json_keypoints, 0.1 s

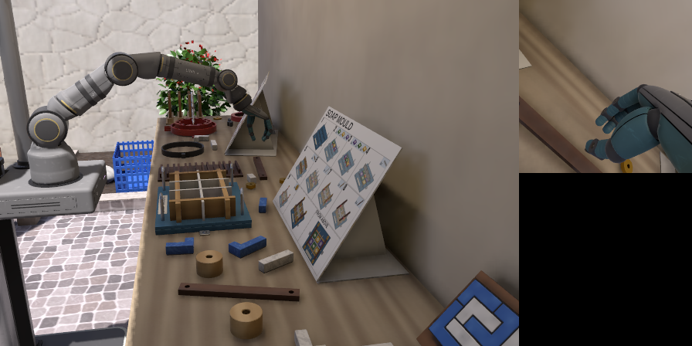R 682 91 112, 0 0 -100, 100 -6 0, 20, tips 13 23 105, 17 55 106, 3 55 105. Base. Camera 424 -1387 490, 16 93 -32, 98 -17 0
{"arm": {"points": [682.6, 91.2, 232.2, 662.5, 92.0, 112.2, 702.2, 89.5, 112.2], "thumb": [12.9, 22.9, 104.9], "index": [17.4, 55.3, 105.5], "middle": [3.1, 55.2, 105.5]}, "base": [0.0, 0.0, 0.000]}

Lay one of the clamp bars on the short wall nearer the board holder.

{"arm": {"points": [682.7, 91.9, 223.7, 662.3, 92.7, 103.8, 702.6, 90.2, 103.7], "thumb": [13.0, 22.9, 104.9], "index": [17.4, 56.3, 105.5], "middle": [3.1, 56.2, 105.4]}, "base": [0.1, 0.1, 0.000]}
